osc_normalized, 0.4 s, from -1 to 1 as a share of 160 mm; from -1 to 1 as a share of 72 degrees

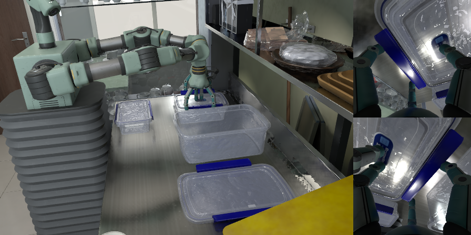R 630 4 103, -2 1 -100, -4 -100 -1, 124, tips 0 -70 147, 61 35 147, -60 35 146. L 663 154 106, -2 2 -100, -4 -100 -2, 124, tips 0 70 146, 61 -35 147, -61 -35 146. Base. Camera 378 -1250 645, 10 90 -43, 99 -14 -5

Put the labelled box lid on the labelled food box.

[-0.020, -0.012, -0.065, 0.010, 0.005, -0.001, -0.53, 0.000, 0.000, 0.000, 0.001, 0.008, -0.002, 0.000, 0.000, 0.000, -0.021, -0.015, -0.048, 0.009, 0.003, 0.002, -0.54, 0.000, 0.000, 0.000, 0.000, 0.000, 0.000, 0.000, 0.000, 0.000, 0.000, 0.000, 0.000]
